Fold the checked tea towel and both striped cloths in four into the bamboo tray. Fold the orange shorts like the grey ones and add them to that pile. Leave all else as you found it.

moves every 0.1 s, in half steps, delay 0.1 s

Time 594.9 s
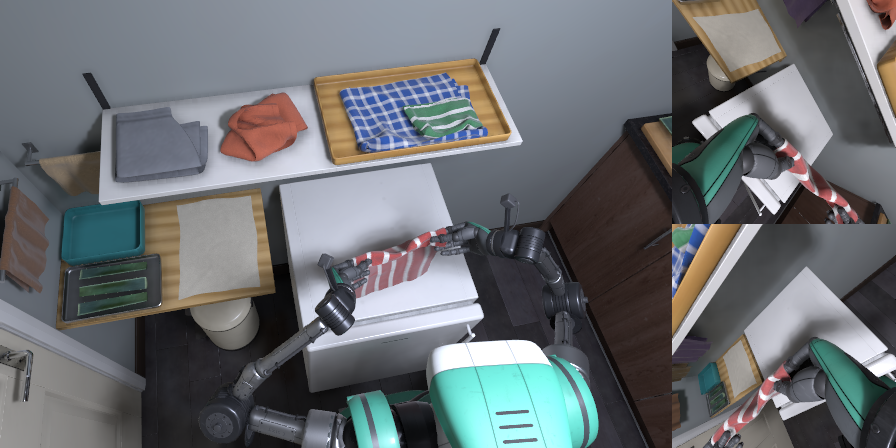C562 R571751376406535496522568570000t515539625i522550625m504549626r487547621l472549609e660785347 L527751358572534560563432462000t515461625i522449626m504452626r488453622l472451609e453766279

R520528504495492498500 L526524490495492498500
R511528504496494497500 L518528491
R503530507497496499500 L511528495497496499500
R495528513 L501528506
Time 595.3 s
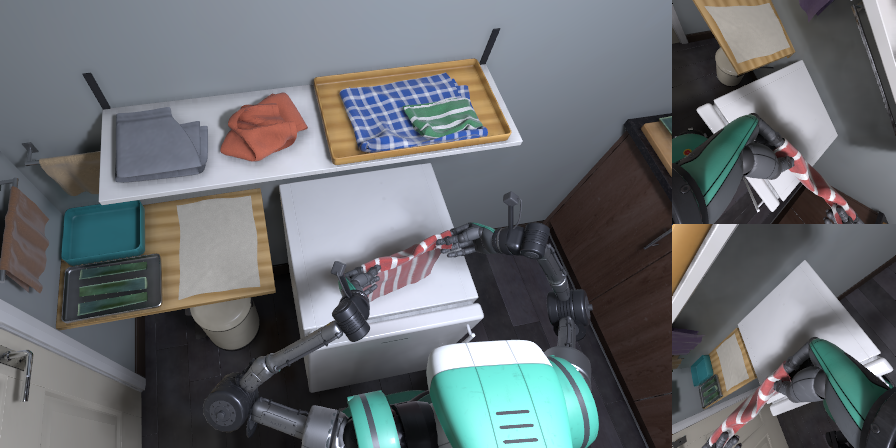C562 R576757377407536489518570569000t515539625i522550625m504549626r487547621l472549609e664789344 L532756357569535563564430468000t515461625i522449626m504452626r488453622l472451609e454767283

R492526520 L493528517
R488524526 L489526523
R488522526 L488522526
R487520524 L488522526500498500500
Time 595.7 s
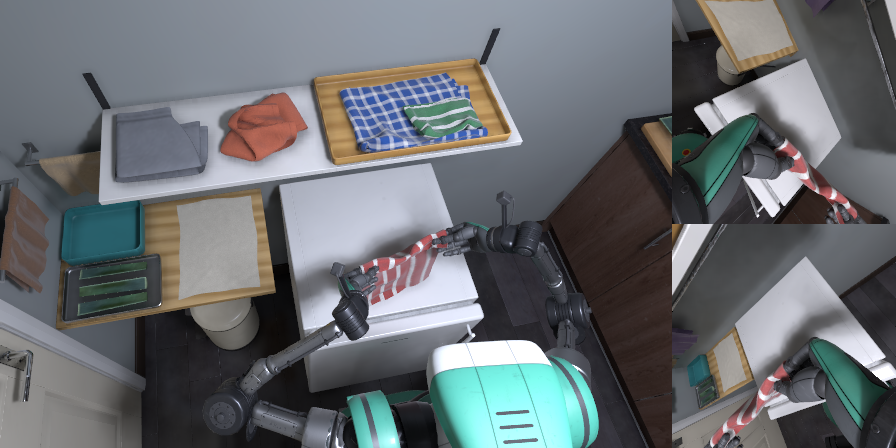C562 R574763381407536487518570569000t515539625i522550625m504549626r487547621l472549609e664792343 L531762359569536563564430469000t515461625i522449626m504452626r488453622l472451609e454768281

R489522523 L487522524
R489522523 L487522524
R490522525 L487522524
R488520526 L488522526
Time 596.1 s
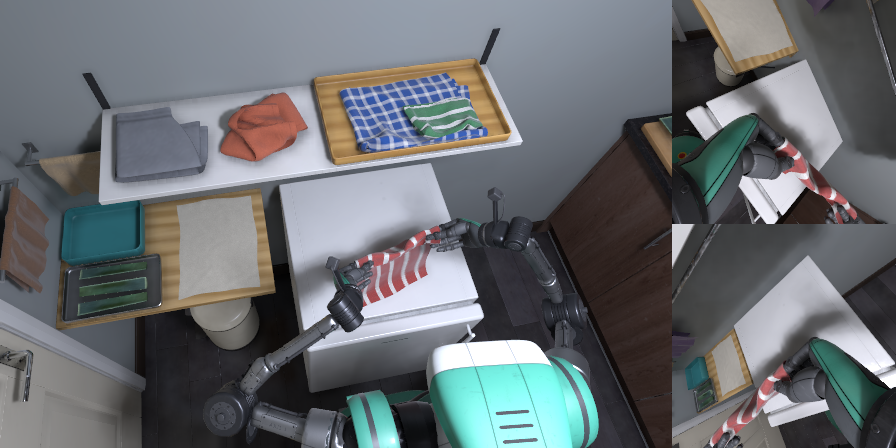C562 R572767386407536487518570569000t515539625i522550625m504549626r487547621l472549609e663793343 L529767365569536563565430470000t515461625i522449626m504452626r488453622l472451609e454770280

R487520524 L490522525
R489520523 L489522523
R490522525 L489522523
R489522523 L487522524
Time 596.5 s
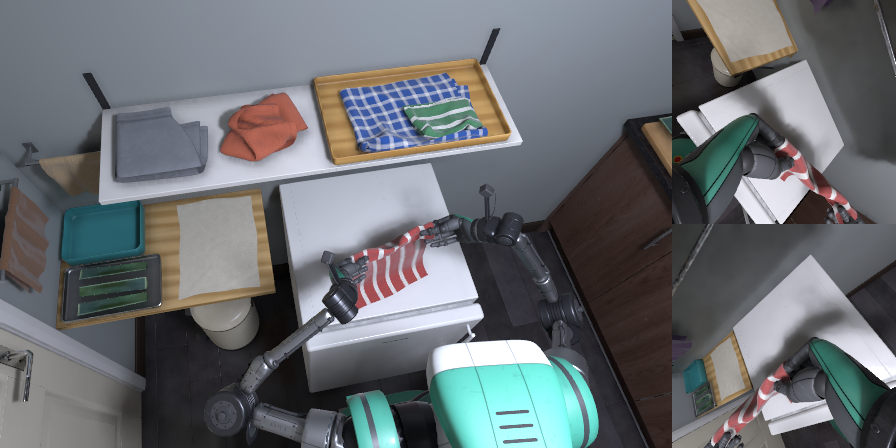C562 R569772391407536487518570569000t515539625i522550625m504549626r487547621l472549609e661795343 L526772370569536563564430470000t515461625i522449626m504452626r488453622l472451609e454772280

R489522523 L487524524
R489524523e482512500 L489522523
R489524523e479514499 L489524523
R489524523 L489524523
